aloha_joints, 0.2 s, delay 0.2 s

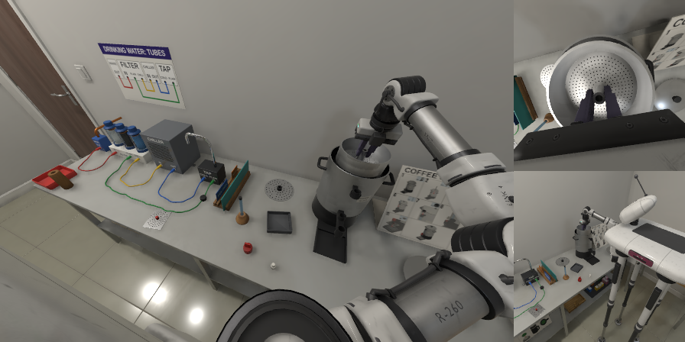R joints 56 99 -74 80 -89 96 -154, 836 -154 356, 22 0 -98, -1 -100 0, 19. Torso joints 677. Base. Camera 248 29 714, 69 26 -68, 35 -94 0
[0.980, 1.726, -1.287, 1.403, -1.557, 1.678, -2.690, 0.17, 0.677, 0.000, 0.000, 0.000]

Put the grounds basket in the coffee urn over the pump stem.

[0.982, 1.715, -1.296, 1.412, -1.566, 1.666, -2.686, 0.08, 0.677, 0.000, 0.000, 0.000]
